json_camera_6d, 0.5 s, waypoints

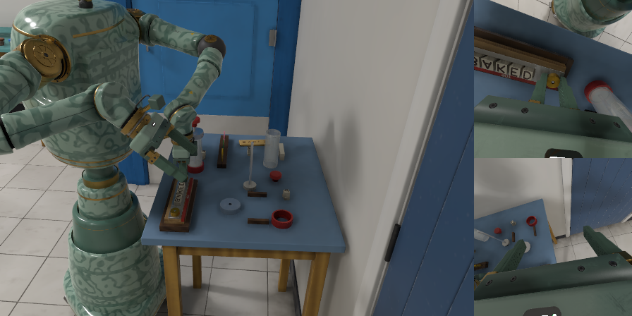R -114 7 868, 75 60 28, -8 50 -86, 110. L -165 53 1204, -2 86 51, -6 -51 86, 22. Base. Camera 717, 3 -86 -51
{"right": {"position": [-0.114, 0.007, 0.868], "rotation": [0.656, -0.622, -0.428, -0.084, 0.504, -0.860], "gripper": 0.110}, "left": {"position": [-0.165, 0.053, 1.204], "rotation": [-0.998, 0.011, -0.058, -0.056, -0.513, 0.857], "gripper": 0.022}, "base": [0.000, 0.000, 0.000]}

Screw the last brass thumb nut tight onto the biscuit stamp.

{"right": {"position": [-0.114, 0.007, 0.868], "rotation": [0.655, -0.622, -0.429, -0.084, 0.504, -0.860], "gripper": 0.110}, "left": {"position": [-0.165, 0.054, 1.204], "rotation": [-0.467, -0.459, 0.756, 0.884, -0.224, 0.411], "gripper": 0.000}, "base": [0.000, 0.000, 0.000]}
